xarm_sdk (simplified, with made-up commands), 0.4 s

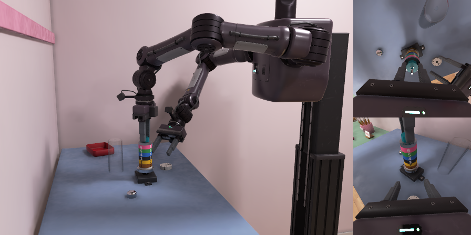R 486 -106 82, 50 65 -57, 79 -61 0, 64. L 551 -20 160, 0 0 -100, -38 -92 0, 31. Base. Camera 577 1167 452, -12 -98 -18, -99 12 1
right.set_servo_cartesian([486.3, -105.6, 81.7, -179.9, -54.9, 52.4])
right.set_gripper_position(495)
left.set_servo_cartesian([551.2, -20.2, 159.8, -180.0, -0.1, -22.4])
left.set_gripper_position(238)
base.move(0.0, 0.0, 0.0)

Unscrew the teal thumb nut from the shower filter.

right.set_servo_cartesian([485.9, -105.7, 81.9, -179.9, -54.9, 52.4])
left.set_servo_cartesian([549.9, -20.7, 160.1, -180.0, -0.2, 26.7])
left.set_gripper_position(6)
